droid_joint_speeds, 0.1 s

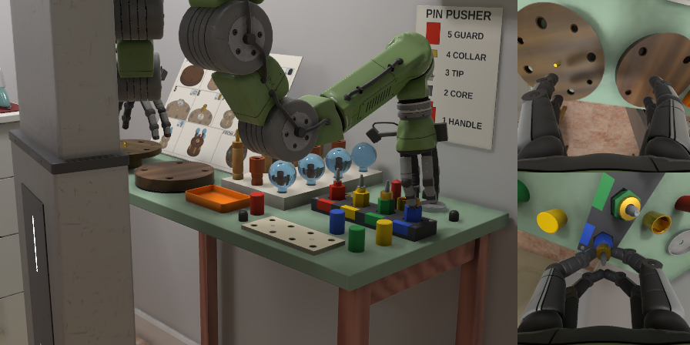R joints -8 -6 28 90 120 138 93, 478 -176 68, 9 -11 -99, 77 63 0, 16, tips 17 -16 147, 18 16 146, -18 5 143, -18 -6 143. L joints 69 -33 62 84 62 -151 104, 196 494 109, 0 0 -100, 34 -94 0, 126, tips 18 74 147, 18 -74 147, -18 -74 147, -18 74 147. Torso joints 755. Base. Camera -422 -1125 448, 49 84 -25, 86 -50 0

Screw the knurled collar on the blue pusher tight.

[-0.03, 0.14, -0.07, -0.08, -0.52, 0.57, 1.39, 0.99, -0.007, -0.044, 0.022, 0.000, 0.060, 0.029, 0.000, 0.030, 0.018, 0.000, -0.025, 0.020, 0.00, 0.00, 0.00, 0.00, 0.00, 0.00, 0.00, 0.00, 0.000, 0.000, 0.000, 0.000, 0.000, 0.000, 0.000, 0.000, 0.000, 0.000, 0.000, 0.000, 0.000, 0.000, 0.000, 0.00]
